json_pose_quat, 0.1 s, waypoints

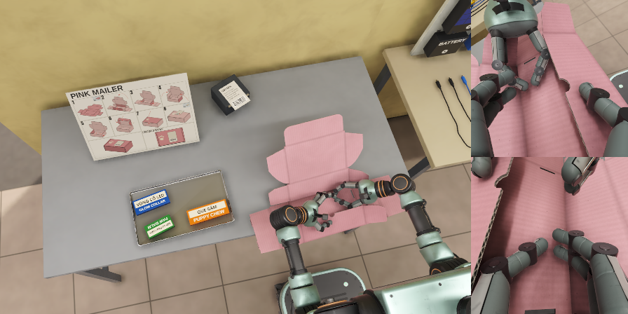R 448 -21 821, 16 79 -60, 91 12 40, 5, tips 0 -10 144, 12 12 146, -12 12 147. L 397 35 862, 8 -82 -57, -87 22 -44, 78, tips 0 45 144, 12 -50 146, -12 -50 146. Base. Camera 145 444 2185, 37 -9 -93, -21 -98 1
{"right": {"position": [0.448, -0.021, 0.821], "rotation": [0.185, -0.524, -0.724, -0.410], "gripper": 0.005, "thumb": [0.000, -0.010, 0.144], "index": [0.012, 0.012, 0.146], "middle": [-0.012, 0.012, 0.147]}, "left": {"position": [0.397, 0.035, 0.862], "rotation": [0.205, 0.462, -0.755, 0.419], "gripper": 0.078, "thumb": [0.000, 0.045, 0.144], "index": [0.012, -0.050, 0.146], "middle": [-0.012, -0.050, 0.146]}, "base": [0.000, 0.000, 0.000]}

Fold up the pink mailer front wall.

{"right": {"position": [0.446, -0.022, 0.813], "rotation": [0.188, -0.526, -0.726, -0.401], "gripper": 0.020, "thumb": [0.000, -0.026, 0.150]}, "left": {"position": [0.404, 0.035, 0.845], "rotation": [0.180, 0.453, -0.762, 0.426], "gripper": 0.085, "thumb": [0.000, 0.053, 0.146], "middle": [-0.012, -0.049, 0.146]}, "base": [0.001, 0.000, 0.000]}
